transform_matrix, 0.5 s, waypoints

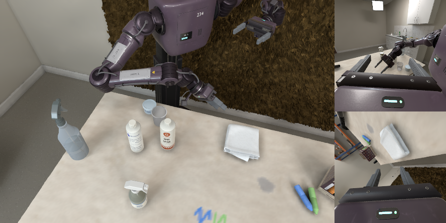R 484 -53 179, 61 55 -57, -72 7 -70, 56. L 351 136 400, 21 -97 -7, -97 -21 -9, 110. Camera 940 -555 928, -56 29 -78, 46 89 0
right matrix: 0.344 -0.715 0.608 0.484 -0.831 0.069 0.552 -0.053 -0.436 -0.696 -0.571 0.179; gripper: 0.056
left matrix: -0.074 -0.974 0.213 0.351 -0.089 -0.206 -0.974 0.136 0.993 -0.091 -0.071 0.400; gripper: 0.110

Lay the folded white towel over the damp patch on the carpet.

right matrix: -0.142 -0.564 0.813 0.540 -0.873 0.458 0.165 0.066 -0.466 -0.687 -0.558 0.086
left matrix: -0.075 -0.974 0.213 0.351 -0.088 -0.206 -0.975 0.137 0.993 -0.092 -0.071 0.400
